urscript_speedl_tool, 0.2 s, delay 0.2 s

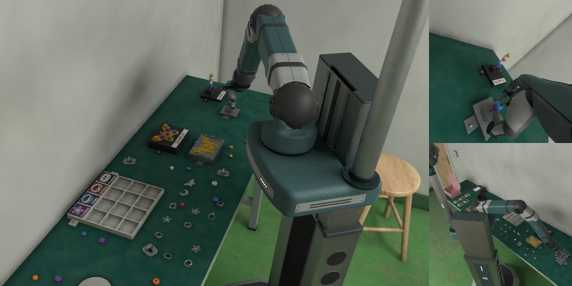R 127 1039 1652, -1 100 5, -13 -5 99, 17, tips 17 23 107, 18 67 108, 6 43 71. Base. Camera 1083, 4 60 80, 100 -6 0

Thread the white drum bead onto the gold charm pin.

speedl(in_tool([0.000, 0.003, -0.037, 0.00, 0.00, 0.00]), a=5)
rq_move(201)
set_thumb([0.000, 0.000, 0.000])
set_index([0.000, 0.000, 0.000])
set_middle([0.000, 0.000, 0.005])
set_base([0.000, 0.000, 0.00])
